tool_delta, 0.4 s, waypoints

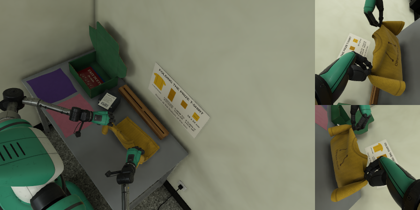R 142 1303 523, 44 81 38, -11 -38 92, 0, tips 17 48 121, 22 59 126, 4 55 125, -12 51 122, -28 53 109. L -21 1301 704, 44 81 39, -90 37 24, 0, tips 18 -48 122, 27 -56 126, 4 -54 125, -12 -50 122, -27 -52 109. Base. Camera 1534, 16 82 54, 98 -19 0

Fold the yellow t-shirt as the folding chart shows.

R500500500500500500501t503523487i498480492m500492496r500500500l500500500 L500500500500500500501t502477487i493517492m500508497r500500500l500499500 B500500500
